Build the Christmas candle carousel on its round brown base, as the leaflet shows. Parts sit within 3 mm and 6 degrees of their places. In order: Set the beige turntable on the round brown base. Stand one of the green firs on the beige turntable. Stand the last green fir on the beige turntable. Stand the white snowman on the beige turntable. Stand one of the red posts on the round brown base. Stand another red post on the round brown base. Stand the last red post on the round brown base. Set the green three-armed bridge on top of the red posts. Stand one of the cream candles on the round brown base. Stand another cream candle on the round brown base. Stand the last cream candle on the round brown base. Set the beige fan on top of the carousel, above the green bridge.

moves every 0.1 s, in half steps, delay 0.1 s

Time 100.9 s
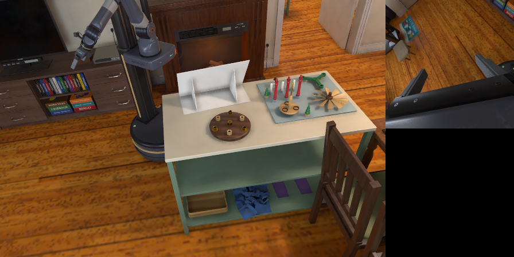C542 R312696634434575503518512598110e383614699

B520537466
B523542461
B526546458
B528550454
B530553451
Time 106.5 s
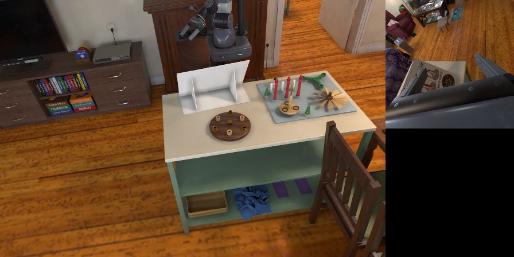C542 R473688666430552452450512586110e542608756

R562498446500462504460
R562500446501462502460
R565500447501462502460
R566502449504462503500
R567504448504462503500
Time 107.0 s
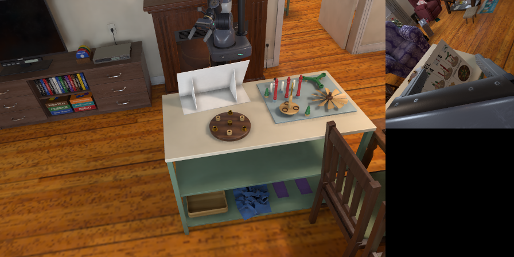C542 R490688652449551431423509563110e539608758

R567504448505462502460
R567506448505462502465
R567506448505464502500
R570510449506462503500
R570510449506462503500
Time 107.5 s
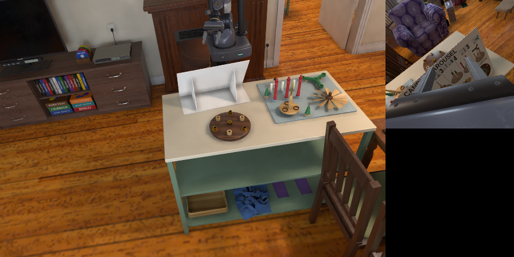C542 R509690638474554420406504533064e536606751

R571512451505464502500
R573512450505462502500
R573514450504462503500
R573516450503462501500
R576520448503462501500
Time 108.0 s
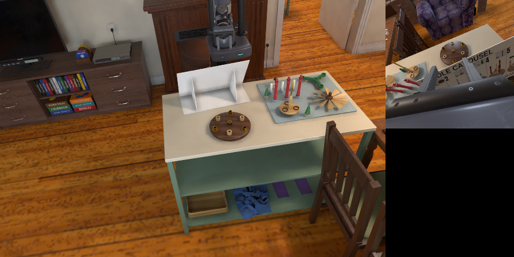C542 R529694625502558418400500498056e533605737

R576522448503462501500
R576524448504464503500
R577528450504464503500
R580532450505462502500
R580536450505462502500
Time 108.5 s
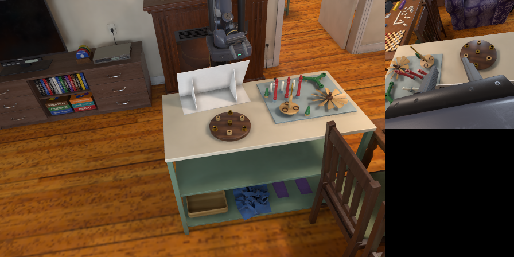C542 R550700610528561426407499464056e533607716

R581540448505462502500
R582546449505462502500
R579548453505464502500
R579554453504466503500
R576558455504468503500
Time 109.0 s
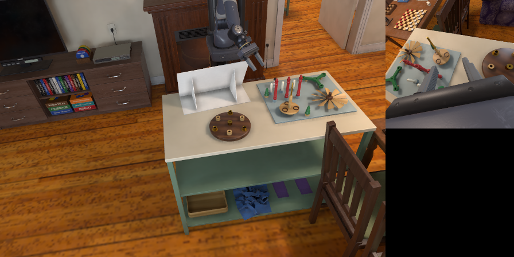C542 R575714595552566446427501431056e539620687

R575564458504470503500
R573566459502472504500
R571568462502472504500
R566568467502476504500
R560564472500480504500
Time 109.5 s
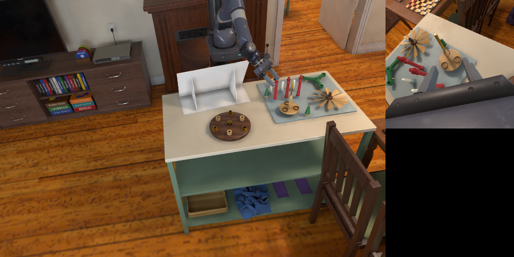C542 R593730585562569462447501415056e545635670

R549554478499484503500
R535538486498488501500
R520524491
R508508498500498500500
hold
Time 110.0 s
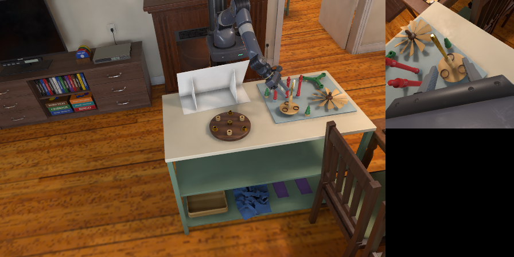C542 R606744579564571471459500409056e552650661

hold
hold
R498498501
hold
R496496502
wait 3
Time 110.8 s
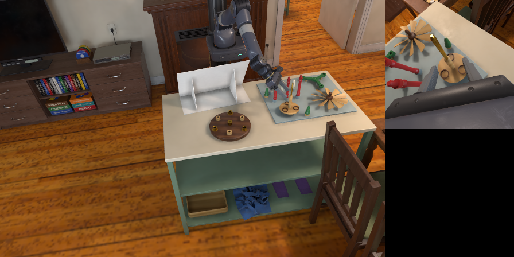C542 R606744579564571472460500409056e552650660

R512516501
R525532500
R530536497
R526528493499500498478
R520520494
R512512496
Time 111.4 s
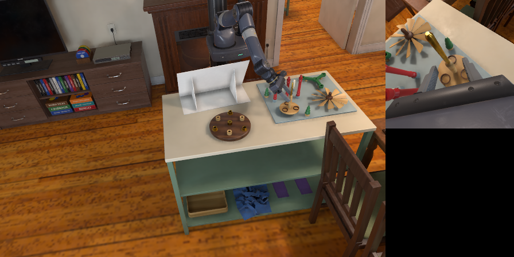C542 R612751578565571472460500408056e556656658

R504506498
hold
hold
R499496503500500500466
hold
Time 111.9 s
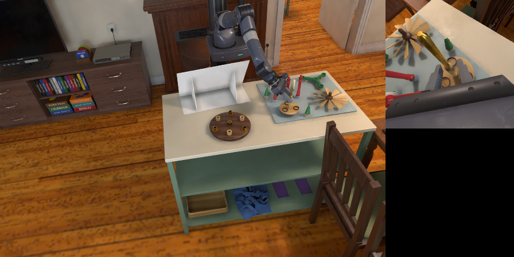C542 R613753577565571472460500408030e557659657

hold
hold
hold
hold
R496488502
R496476502
